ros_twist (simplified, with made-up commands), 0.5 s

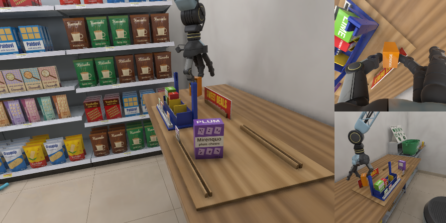R 855 303 940, 4 1 -100, 94 33 4, 35, tips 0 -30 176, 30 107 170, 0 28 178, -30 108 168. Camera 303 -426 1126, 44 83 -36, 87 -49 -7

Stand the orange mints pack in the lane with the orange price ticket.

twist: {linear: {x: -0.072, y: -0.075, z: 0.120}, angular: {x: 0.02, y: 0.00, z: 1.24}}
gripper: {position: 0.021}
thumb: {thumb_x: 0.000, thumb_y: 0.000, thumb_z: 0.000}
index: {index_x: 0.000, index_y: -0.001, index_z: 0.000}
middle: {middle_x: 0.000, middle_y: 0.000, middle_z: 0.000}
ring: {ring_x: 0.000, ring_y: -0.020, ring_z: 0.012}
